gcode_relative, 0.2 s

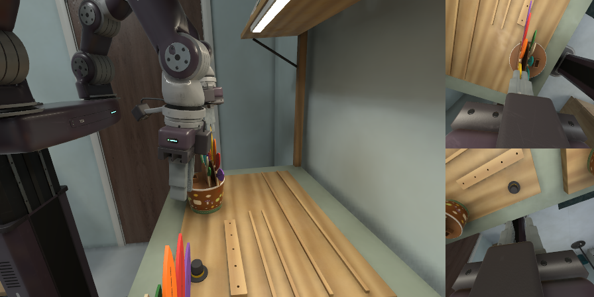R 402 -263 230, -15 4 -99, -22 -98 0, 24. L 455 34 278, 3 -17 -99, -98 -21 0, 3. Base. Camera 474 -621 413, 2 96 -30, 100 -5 -6

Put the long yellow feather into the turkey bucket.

T2 G91 G1 X-1.1 Y-0.1 Z-4.2 A0.0 B0.0 C0.0 S5.4
